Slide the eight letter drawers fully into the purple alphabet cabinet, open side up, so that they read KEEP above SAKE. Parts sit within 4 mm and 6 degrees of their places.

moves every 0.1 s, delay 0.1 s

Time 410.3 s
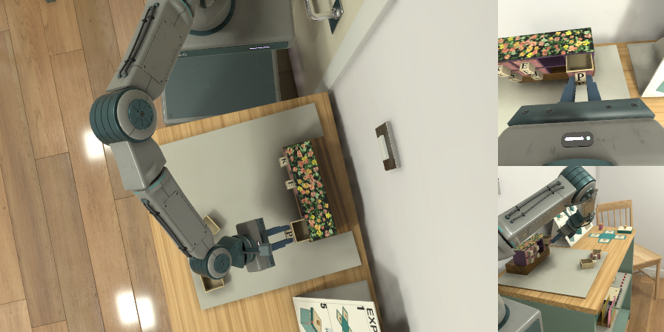C586 R526829232574564520526500403020e443750289

R516500504
R512500503
R508500502
R505499502
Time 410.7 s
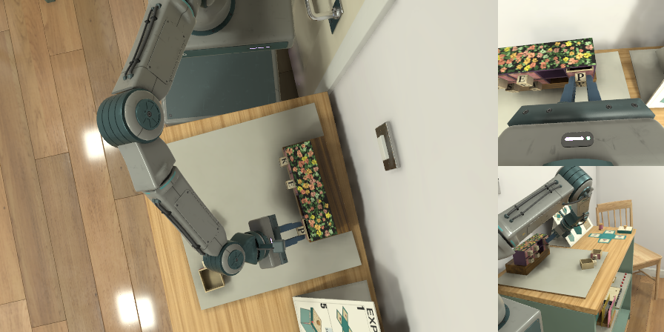C586 R531829234574564520526500403020e446749288

R503499501500500500514
hold
hold
hold
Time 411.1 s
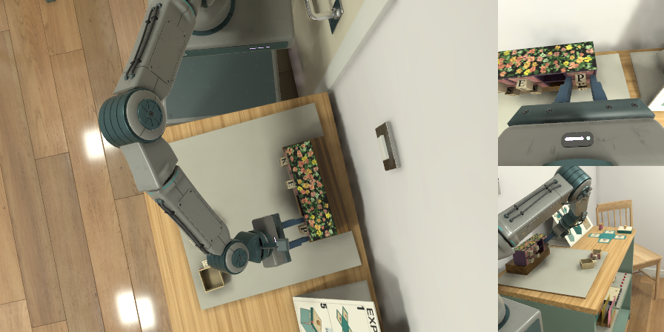C586 R532829234574564520526500403034e446749288

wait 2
R494497499e494501501
R486493497500499500500
R471490493499497501500
R458490490499494502500
